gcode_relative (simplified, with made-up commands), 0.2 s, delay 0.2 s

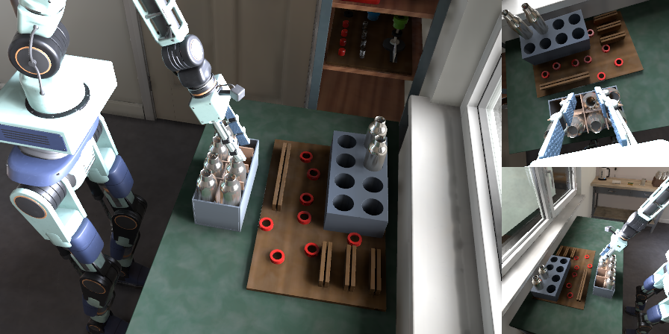R 473 18 222, 42 2 -91, 4 -100 0, 46. Base. Camera 669 -811 1101, -13 65 -75, 98 21 1

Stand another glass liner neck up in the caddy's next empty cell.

G91 G1 X34.4 Y16.1 Z14.1 A0.0 B0.4 C0.1 S45.9
